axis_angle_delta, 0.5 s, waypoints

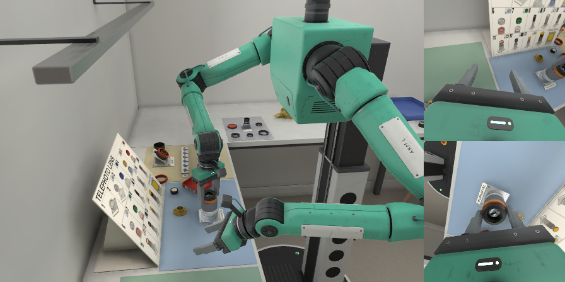R 408 102 93, 0 0 -100, 83 55 0, 56. L 444 376 149, 74 -35 -57, -42 -91 0, 75. Base. Camera 482 1046 776, -8 -89 -44, -100 10 -1

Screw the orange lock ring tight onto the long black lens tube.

right position: 0.0 0.1 0.1; rotation: 0.00 0.00 -1.00 59.0; gripper: 4.7
left position: 0.0 0.0 0.0; rotation: 0.99 -0.11 0.10 0.1
base: 0.0 0.0 0.0
